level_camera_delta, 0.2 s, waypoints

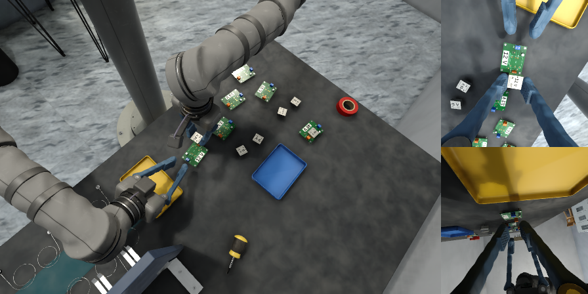R -79 604 174, 45 57 68, -83 0 55, 20. L -27 588 258, 0 100 -1, -84 0 55, 24. Camera 662, 5 93 36, 100 -6 0

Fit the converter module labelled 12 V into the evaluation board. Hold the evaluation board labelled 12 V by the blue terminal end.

R500500500500500500500 L500500499500500500490
